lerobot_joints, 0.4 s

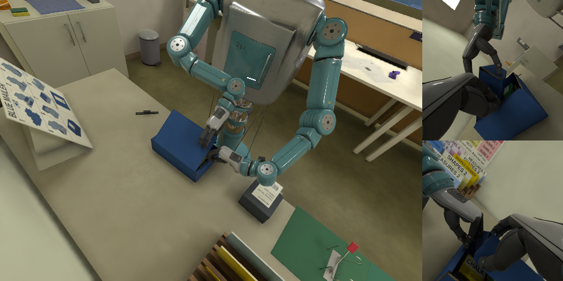R joints 63 2 -94 93 5 -92 96, 465 71 142, 28 0 -96, 96 -3 28, 52, tips 15 14 124, 21 81 125, 4 81 125. L joints 40 29 -46 57 126 -64 -102, 486 111 86, 8 -60 -80, -8 79 -61, 0, tips 13 -46 123, 22 -49 125, 4 -51 124. Torso joints 370. Base. Camera 902 276 728, -58 -27 -77, -56 81 15
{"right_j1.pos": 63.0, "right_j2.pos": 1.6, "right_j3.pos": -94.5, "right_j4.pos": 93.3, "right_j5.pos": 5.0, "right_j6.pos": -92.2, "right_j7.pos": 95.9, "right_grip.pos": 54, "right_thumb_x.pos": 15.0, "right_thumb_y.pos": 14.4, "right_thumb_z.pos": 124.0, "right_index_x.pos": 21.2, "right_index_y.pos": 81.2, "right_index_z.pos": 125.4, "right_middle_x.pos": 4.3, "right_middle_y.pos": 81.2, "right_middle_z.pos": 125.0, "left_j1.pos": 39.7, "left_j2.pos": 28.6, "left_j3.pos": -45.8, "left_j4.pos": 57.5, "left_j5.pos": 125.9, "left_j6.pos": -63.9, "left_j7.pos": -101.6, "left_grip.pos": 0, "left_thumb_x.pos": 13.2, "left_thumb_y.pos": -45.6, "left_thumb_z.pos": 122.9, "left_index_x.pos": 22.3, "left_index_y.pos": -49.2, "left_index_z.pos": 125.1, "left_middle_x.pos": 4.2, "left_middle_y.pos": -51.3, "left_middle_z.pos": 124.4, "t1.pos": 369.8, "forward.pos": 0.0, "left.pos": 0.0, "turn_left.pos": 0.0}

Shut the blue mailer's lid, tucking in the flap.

{"right_j1.pos": 60.8, "right_j2.pos": 1.0, "right_j3.pos": -99.2, "right_j4.pos": 92.5, "right_j5.pos": -3.3, "right_j6.pos": -93.1, "right_j7.pos": 100.2, "right_grip.pos": 37, "right_thumb_x.pos": 15.0, "right_thumb_y.pos": 21.4, "right_thumb_z.pos": 124.0, "right_index_x.pos": 21.2, "right_index_y.pos": 76.2, "right_index_z.pos": 125.4, "right_middle_x.pos": 4.3, "right_middle_y.pos": 78.2, "right_middle_z.pos": 125.0, "left_j1.pos": 40.0, "left_j2.pos": 27.5, "left_j3.pos": -46.6, "left_j4.pos": 55.3, "left_j5.pos": 125.0, "left_j6.pos": -63.9, "left_j7.pos": -101.9, "left_grip.pos": 0, "left_thumb_x.pos": 17.0, "left_thumb_y.pos": -63.0, "left_thumb_z.pos": 115.6, "left_index_x.pos": 19.6, "left_index_y.pos": -35.0, "left_index_z.pos": 118.9, "left_middle_x.pos": 4.7, "left_middle_y.pos": -43.2, "left_middle_z.pos": 121.7, "t1.pos": 369.1, "forward.pos": 0.1, "left.pos": 0.0, "turn_left.pos": 0.0}
